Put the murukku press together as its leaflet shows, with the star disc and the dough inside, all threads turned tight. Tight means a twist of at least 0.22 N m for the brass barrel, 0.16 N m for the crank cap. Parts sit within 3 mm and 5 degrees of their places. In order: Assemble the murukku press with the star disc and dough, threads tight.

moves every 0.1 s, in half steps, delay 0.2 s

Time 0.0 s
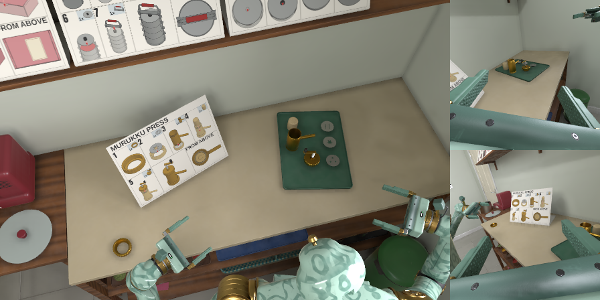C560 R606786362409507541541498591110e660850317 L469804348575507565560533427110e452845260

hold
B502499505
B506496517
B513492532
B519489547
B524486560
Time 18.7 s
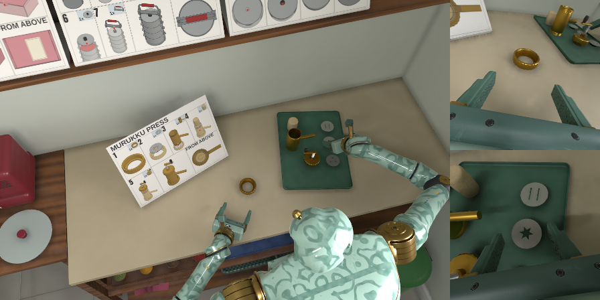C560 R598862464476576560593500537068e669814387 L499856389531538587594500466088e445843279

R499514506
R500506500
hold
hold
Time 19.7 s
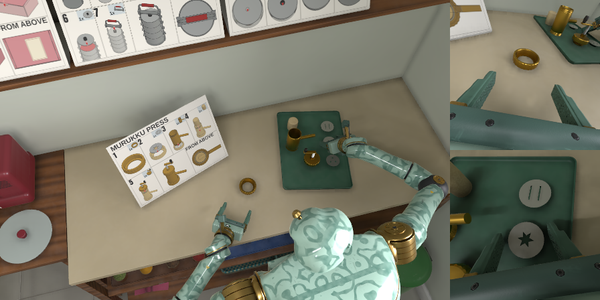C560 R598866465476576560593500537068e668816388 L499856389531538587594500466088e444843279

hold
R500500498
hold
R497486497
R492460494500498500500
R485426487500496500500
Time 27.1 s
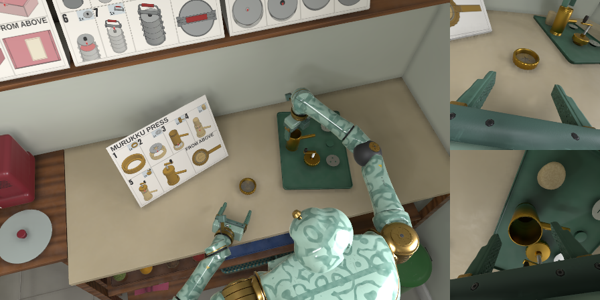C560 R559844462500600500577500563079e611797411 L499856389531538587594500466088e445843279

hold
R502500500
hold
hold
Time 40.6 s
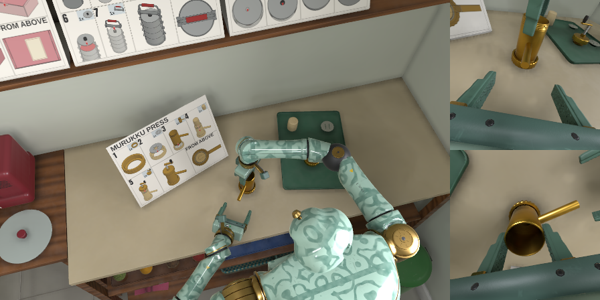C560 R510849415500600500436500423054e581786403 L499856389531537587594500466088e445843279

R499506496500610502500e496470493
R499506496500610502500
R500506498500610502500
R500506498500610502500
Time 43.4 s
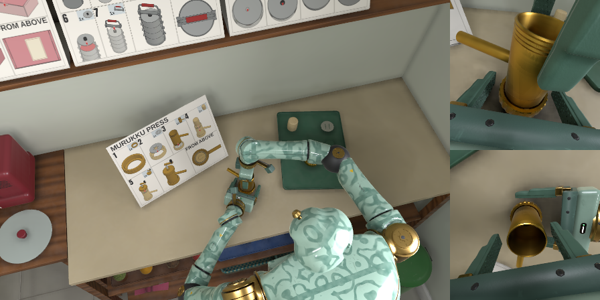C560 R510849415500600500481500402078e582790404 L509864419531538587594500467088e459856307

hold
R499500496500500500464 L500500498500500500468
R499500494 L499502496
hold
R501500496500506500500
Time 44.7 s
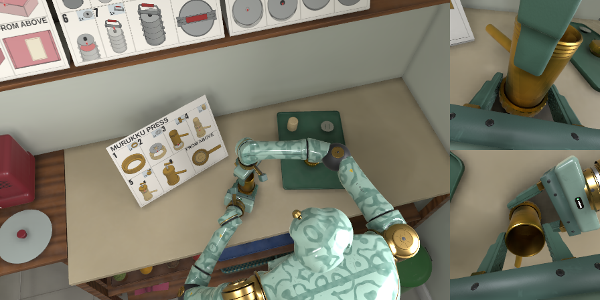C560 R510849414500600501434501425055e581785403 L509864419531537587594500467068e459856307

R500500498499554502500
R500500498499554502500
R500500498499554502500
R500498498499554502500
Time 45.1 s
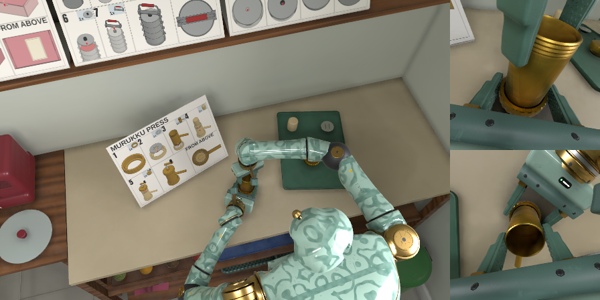C560 R510849414501600501410501457055e580783402 L509864419531537588594500467068e459856307

R500498498499554502500
R500498498499554502500
R500498498499554502500
R500498498499554504500
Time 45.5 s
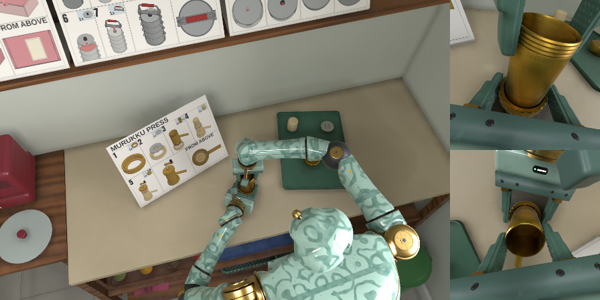C560 R510849414501600501400501500055e579779401 L509864419531537588594500467068e459856307

R498498500499558504500
R500500500500480498500 L500498500500500500500
R500500500501456498500
hold
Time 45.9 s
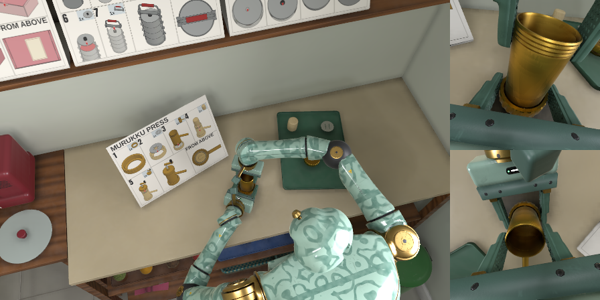C560 R510849413501600500406501533054e579777401 L509864419532537587594501465069e458855307

hold
hold
R503500503500522502500
R503500503500546502500
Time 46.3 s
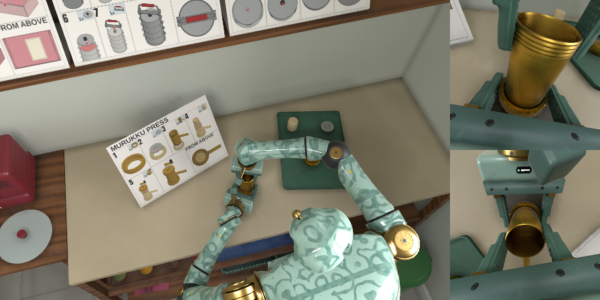C560 R509849413501600500401501515054e579779401 L509864419532537587594500465068e458855307

R503500503500556502500
R501500504502556501500
R500500502500556502500
R502498500500496500500 L502498500500500500500
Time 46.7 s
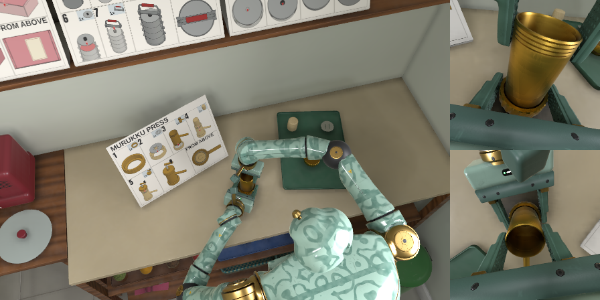C560 R510849414501600500410501543054e579777401 L509864419533537587593501464068e457855308

L500498500
hold
hold
hold
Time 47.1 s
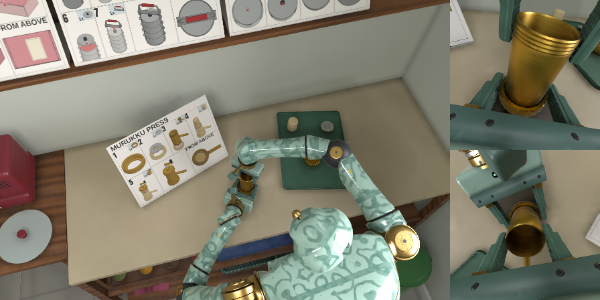C560 R510849414501600500412501547054e579777401 L509864419532537587594501465067e458855307

R499500496500506500500
R499500494500514502500
R497500495500514502500
hold
R497500497499508502500
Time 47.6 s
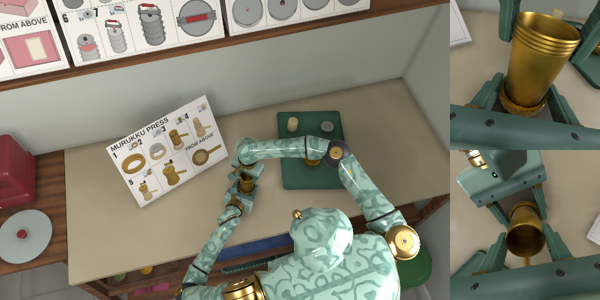C560 R510849414501600500413501550054e579776400 L509864419535537586592501462067e456853308

L500498500
R500498498500500500500
hold
hold
hold
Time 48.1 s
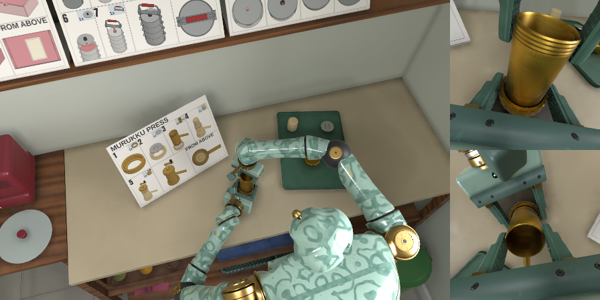C560 R510849414501600500413501550054e579777400 L509864419535537586593501463067e456854308

R501498498500500500500
hold
hold
hold
R500498498500502500516
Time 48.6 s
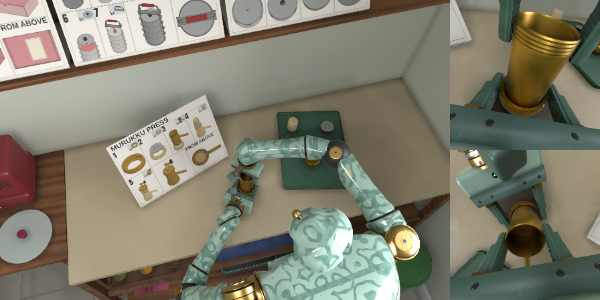C560 R510849414501600500413501549054e579777400 L509864419534537587593501463067e457854307

hold
hold
hold
hold
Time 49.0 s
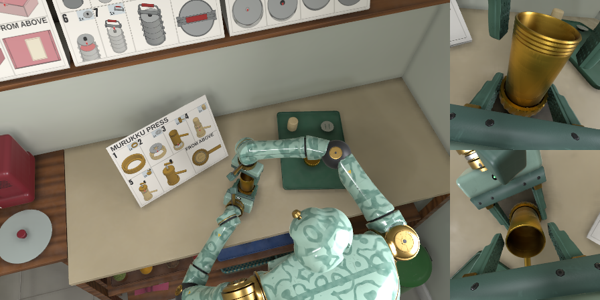C560 R510849414501600500413501550070e579777400 L509864419533537587593501464067e457854308

R502484500499504502500
R502460500
R510446508500476502500
R524448521502436500500
R534466531502410500500
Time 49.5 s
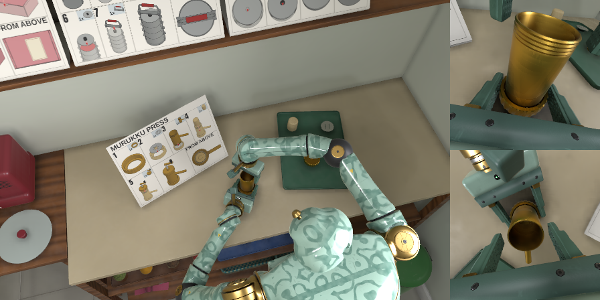C560 R510843414500600500411500546070e581773401 L509864419533537587593501464067e457854308

R537486534500400500500
R538498536500398500500
R538500536502396500500
R538500536504396499500
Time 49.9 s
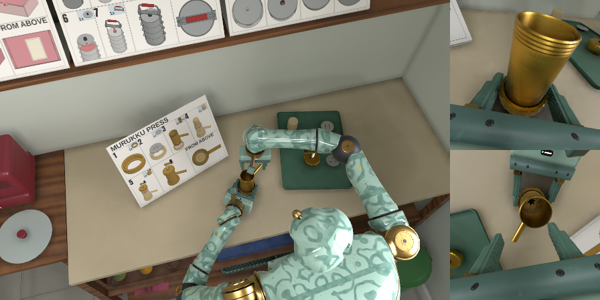C560 R516838420499600500401499487070e587776404 L509864419533537587593501464067e457854308

R538502536503398497500
R537502534501398498500
R537502534501396498500
R538500536502396500500
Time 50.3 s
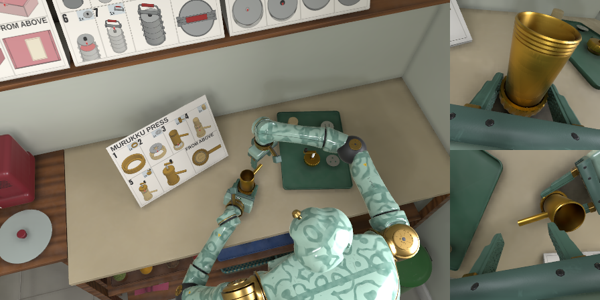C560 R525839429500600500444500417070e595784409 L509864419533537587593501464067e457854308

R538500536502396500500
R537500534502398500500
R537502534502398500500
R537502534502396500500
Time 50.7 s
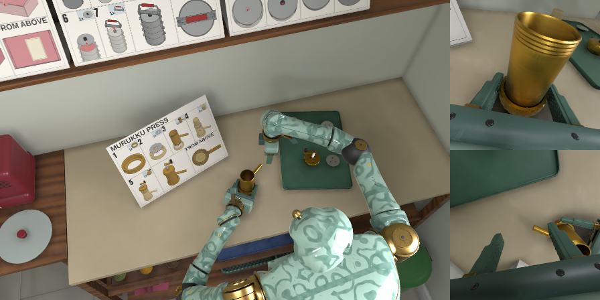C560 R533839437500600500516500401070e600791410 L509864419533537587593501464067e457854307

R538500536502396500500
R540500537505398497500
R544500543513398493500
R550502553530412486500
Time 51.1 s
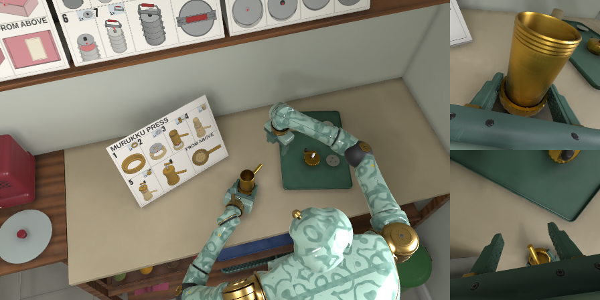C560 R540839444500600499573500432070e603795411 L509864419533537587593501464067e457854307

R558500568553434483500
R559500574568454483500
R557500572573468488500
R548512570568474493500e582546488
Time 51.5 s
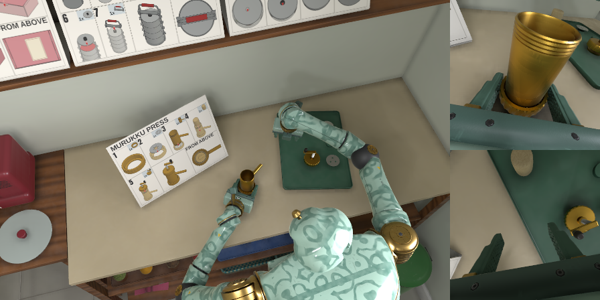C560 R550840456504596527599501483070e610802411 L509864419533537587593501464067e457854307

R538530569559472498500
R527542557543472500500
R514544540525478502500
R505532519511486501500
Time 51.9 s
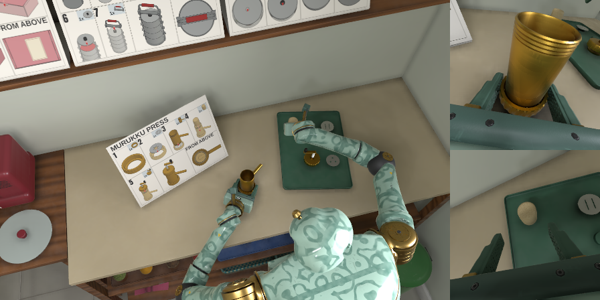C560 R560845472496573568600499507070e629813408 L509864419533537587593501464067e457854307

hold
R500502500
hold
R500500500500500502486
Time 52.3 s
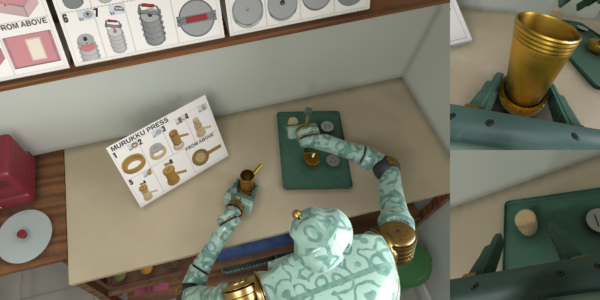C560 R561849475491570571599499513070e632816407 L509864419533537587593501464067e457854307

R500506508
R499516521498502500500
R496530534
R493540545
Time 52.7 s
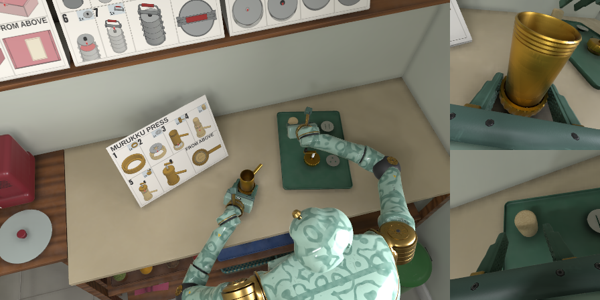C560 R561851477491570570599500512056e631816407 L509864419533537587593501464067e457854308

R496542542
R497534530502500501500
R498522515
hold
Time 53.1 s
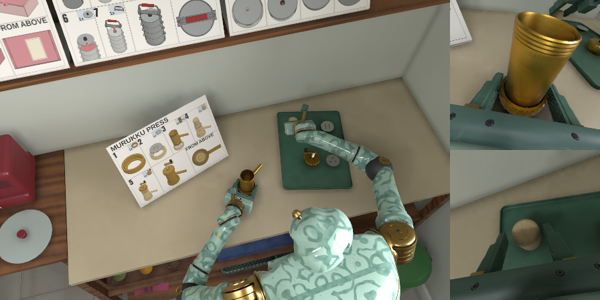C560 R560859485492571570599500512056e626817407 L509864419533537587593501464067e457854308

R500500500
hold
R501498498500500500497
R500498498500500500496
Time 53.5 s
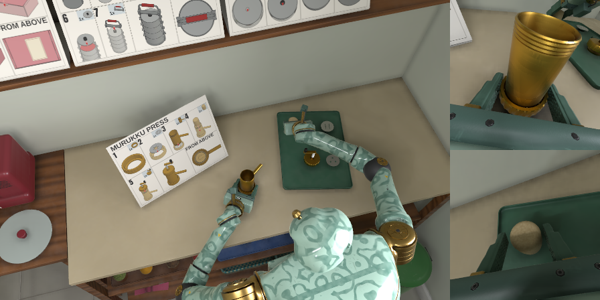C560 R559861486491570571599500512056e625818407 L509864419533537587593501464067e457854308

hold
R500498500500500500497
hold
R500498498500500500497
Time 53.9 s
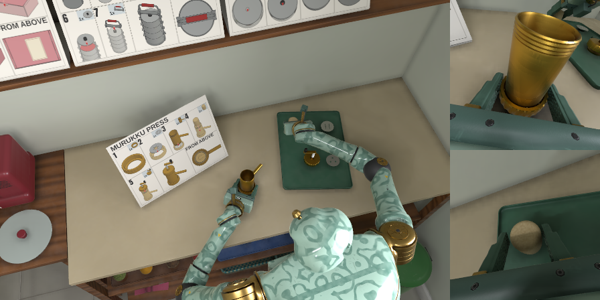C560 R559861486491570571599500512049e624818407 L509864419533537587593501464067e457854308

R500498498
R500498498500500500497
hold
hold
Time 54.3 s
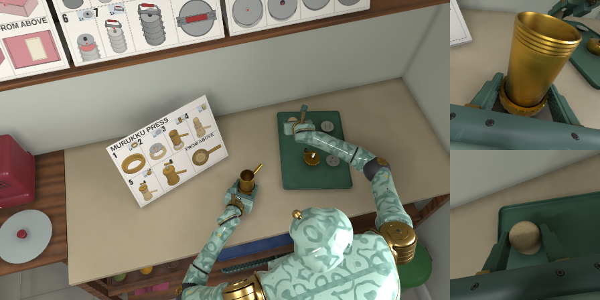C560 R559861486491570571599500512044e624818407 L509864419533537587593501464067e457854308

R502500500500500500497
hold
R502498500
R499482496
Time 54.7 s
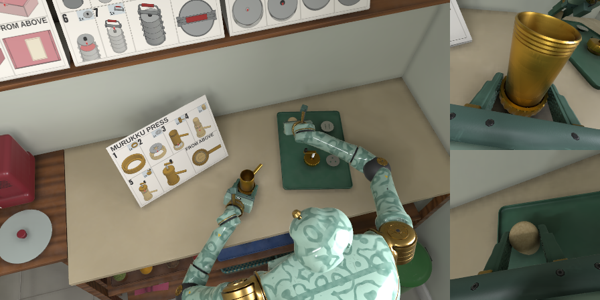C560 R559861486491570571599500512041e624818407 L509864419533537587593501464067e457854308

R498456490500498500500
R486438466500488500497
R465436432500474500496
R448444406500462500500
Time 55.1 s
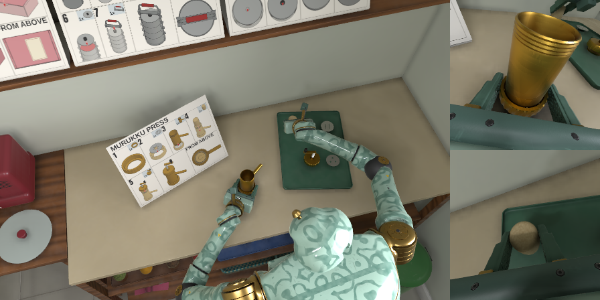C560 R559855485490570570599500513040e625817407 L509864419533537587593501464067e457854307

R440454391502456500500
R437464386500454500500
R434468384500452498500
R436468382500452500500
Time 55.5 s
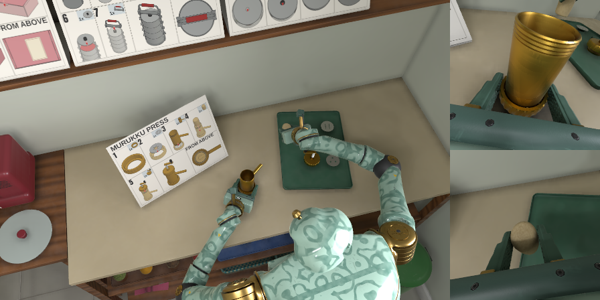C560 R547844462469570564590500543038e633814407 L509864419533537587593501464067e457854308

R435466380500452500500
R435466380498452500500
R435468380498452500500
R438470381500452500500
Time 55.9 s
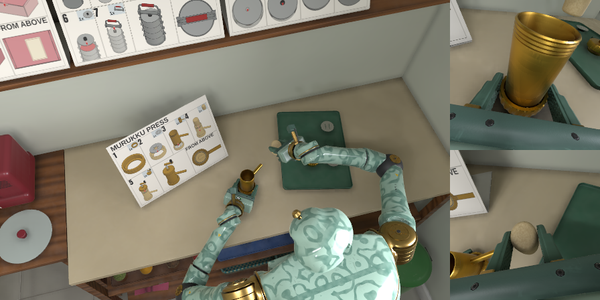C560 R535837441452570553574500568038e633813407 L509864419533537587593501464067e457854308

R440472383500454500500
R451482401500462500500
R463496427500472500500
R479504458500482500500
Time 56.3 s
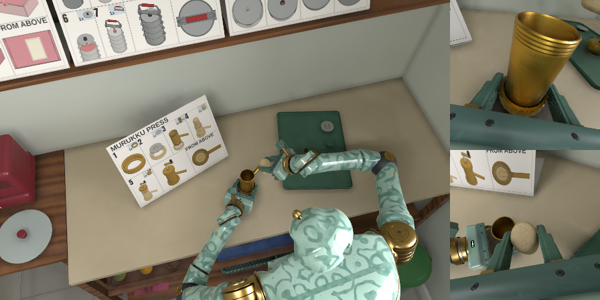C560 R522831415436570533546500589038e626810409 L509864419533537587593501464067e457854308

hold
R499500494
hold
hold
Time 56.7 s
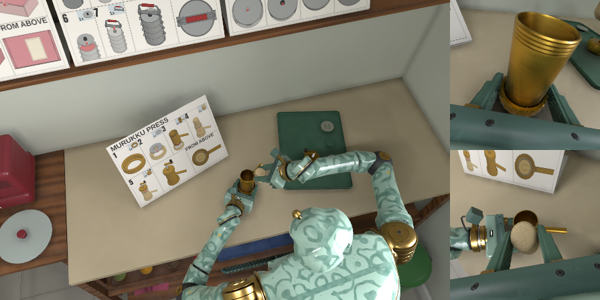C560 R519832410434570528539500592038e624811409 L509864419533537587593501464067e457854308

hold
R483498508
R463500515
R450502521
R450506521
R466518513500500500500
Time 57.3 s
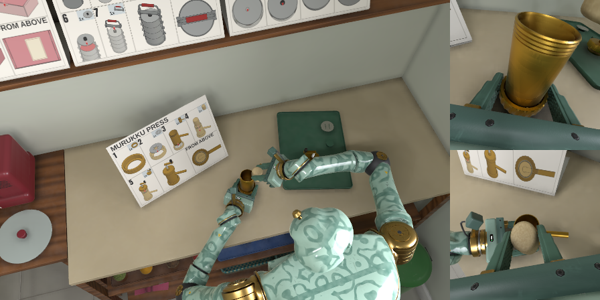C560 R514832412434570527538500592038e618811410 L509864419533537587593501464067e457854308

R485530506
R498534500
R500530500
R500518498
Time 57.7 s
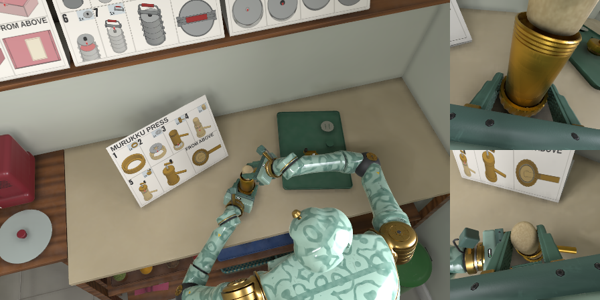C560 R508837415434570527538500592038e614814409 L509864419533537587593501464067e457854308

hold
hold
R502498500
R502498500500500500540
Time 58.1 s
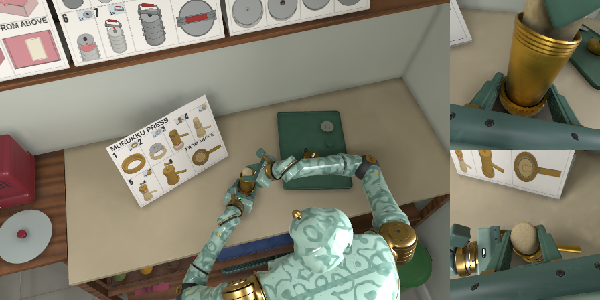C560 R508841415434570527538500592038e614816408 L509864419533537587593501464067e457854308

R502498500500500500540
R500498498500500500540
R500500498500500500516
hold
hold
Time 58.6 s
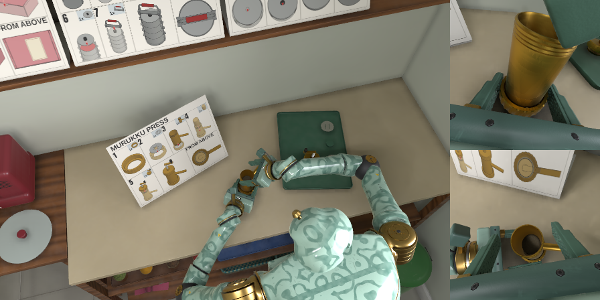C560 R508840415434570527538500592094e614816408 L509864419533537587593501464067e457854308

R502494500
R506476501500500498500
R513456503499500496500
R541452515495500487500
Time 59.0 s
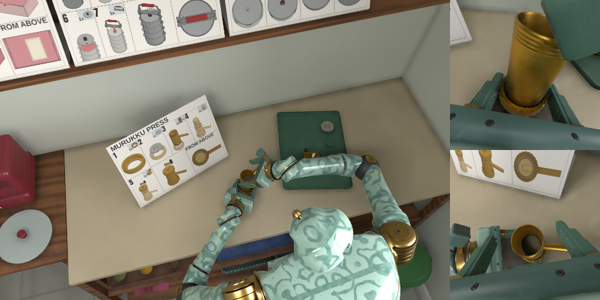C560 R508840415434570527538500592094e614815409 L509864419533537587593501464067e457854308

R573460527490498478500
R596476538486496470500
R607492541486494466500
R612502544485494465500
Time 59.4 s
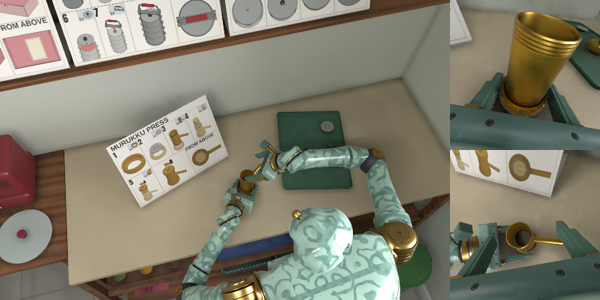C560 R516832418441577525538500592094e619806411 L509864419533537587593501464067e457854308

R614502544487496464500
R614502544487496464500
R614502544487496464500
R614502546487496464500
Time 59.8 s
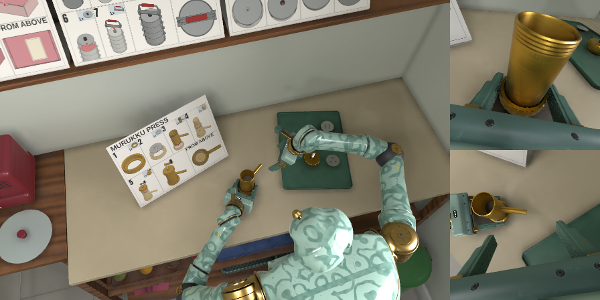C560 R541831429463592514534500594094e633796410 L509864419533537587593501464067e457854308

R612504544487496464500
R607512541489496464500
R595522536490496467500
R566532525493498479500
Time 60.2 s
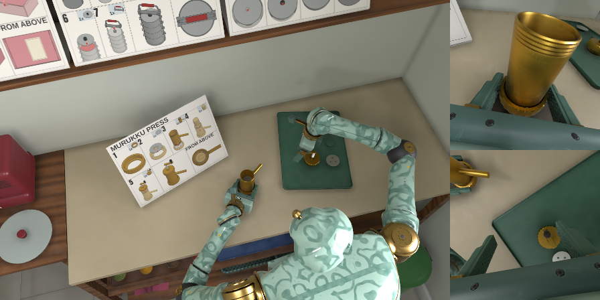C560 R562832437483598505532501595094e638791409 L509864419533537587593501464067e457854308

R534536514497498488500
R514526505
hold
hold
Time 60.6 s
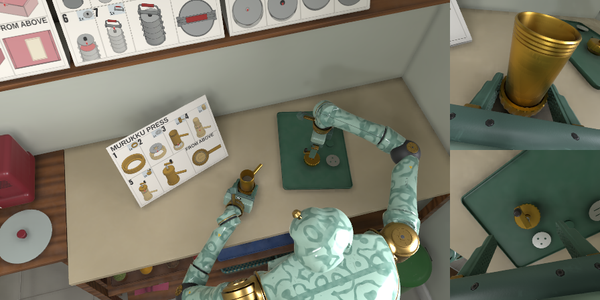C560 R576839443499600500529501596094e640792408 L509864419533537587593501464067e457854307

hold
hold
R503524497
R505550497500502498500
R506568499
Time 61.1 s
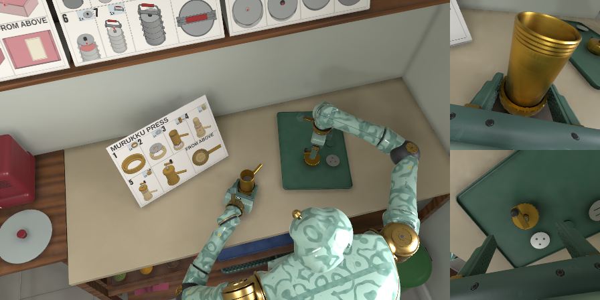C560 R576839443500600500529500596094e640792408 L509864419533537587593501464067e457854308

R502570500
R502568500
R500562500
R500546500
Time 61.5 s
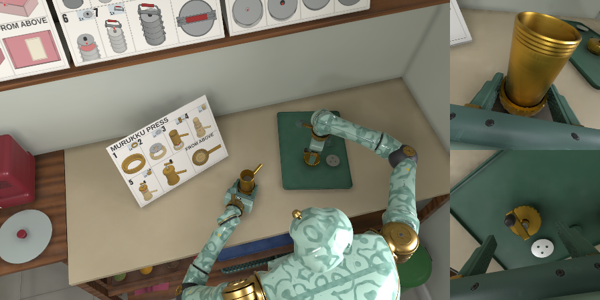C560 R577854442501600499530501595094e640802408 L509864419533537587593501464067e457854308

R500526498
R500510498
hold
hold
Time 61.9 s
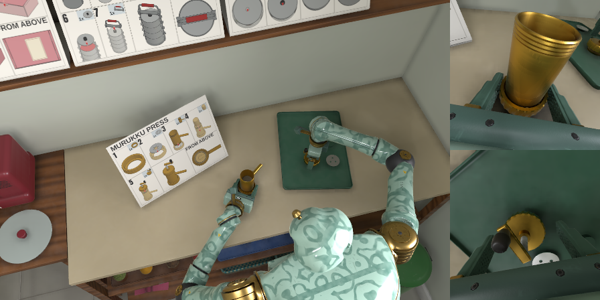C560 R577862442501600499530500595094e640806407 L509864419533537587593501464067e457854308

hold
hold
hold
R501498498
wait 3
R500498498500500500460
hold
hold
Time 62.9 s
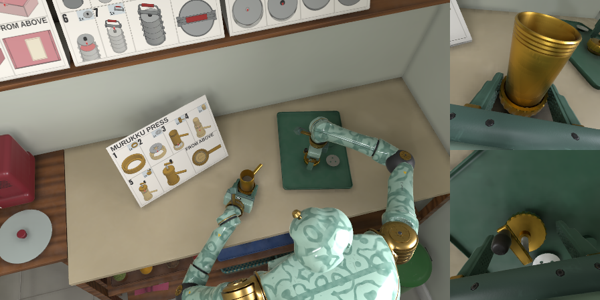C560 R577863442500600500530500595094e640806407 L509864419533537587593501464067e457854308

R502500500
hold
hold
R500486498500498500500
R495462497
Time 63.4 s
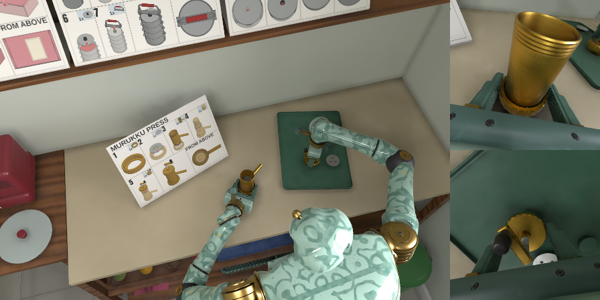C560 R577863442500600499530500595065e640806407 L509864419533537587593501464067e457854308

R472438488502490501500
R442428473502480501500
R414434461500470500500
R401446457500464498500e420464520
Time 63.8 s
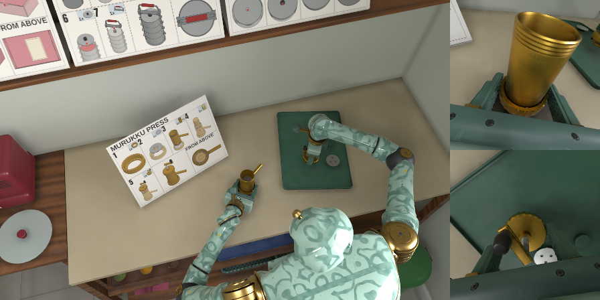C560 R571852440500600500523500597065e637801409 L509864419533537587593501464067e457854308

R394454454500462500500
R391456453500462500500
R391456453500462500500
R391458453500462500500
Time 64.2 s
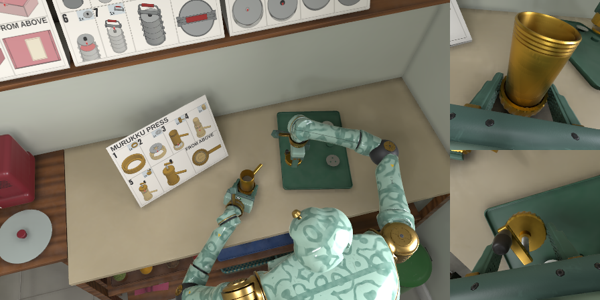C560 R550842431500600500496500600065e619794412 L509864419533537587593501464067e457855308

R393460452500462502500
R396462454500462502500
R412472460500468502500
R435490471500478502500
